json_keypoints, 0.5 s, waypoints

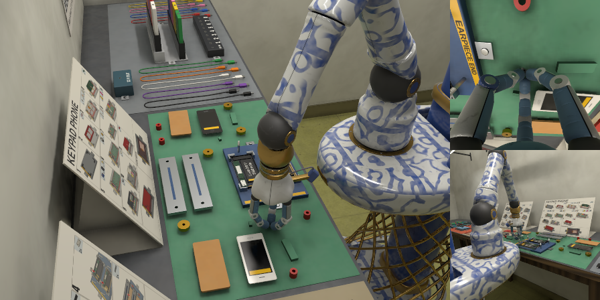R 406 164 17, -1 0 -100, 45 89 0, 4, tips 0 -9 147, 9 5 147, -9 5 147. Base. Camera 662 822 768, -18 -77 -62, -97 23 -1
{"arm": {"points": [406.7, 164.4, 136.7, 400.4, 153.5, 16.7, 411.3, 174.9, 16.6], "thumb": [0.0, -9.3, 146.8], "index": [8.6, 4.9, 147.2], "middle": [-9.4, 5.2, 147.1]}, "base": [0.0, 0.0, 0.000]}

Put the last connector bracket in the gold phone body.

{"arm": {"points": [395.6, 141.3, 166.7, 393.7, 130.9, 46.7, 396.7, 151.2, 46.7], "thumb": [0.0, -6.6, 145.7], "index": [3.5, 2.0, 144.6], "middle": [-4.4, 2.2, 144.5]}, "base": [0.0, 0.1, 0.000]}
